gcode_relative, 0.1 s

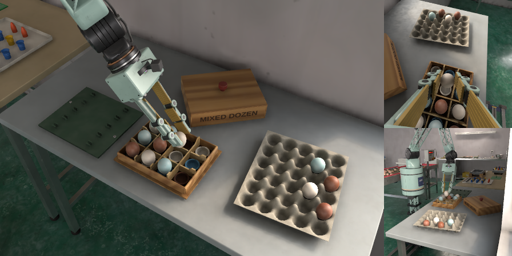R 709 -500 121, 8 -57 -82, -99 -14 0, 39. Base. Camera 128 -903 876, 59 36 -72, 53 -85 1

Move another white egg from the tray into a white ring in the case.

G91 G1 X-0.2 Y1.7 Z-1.7 A0.0 B0.0 C0.0 S34.4
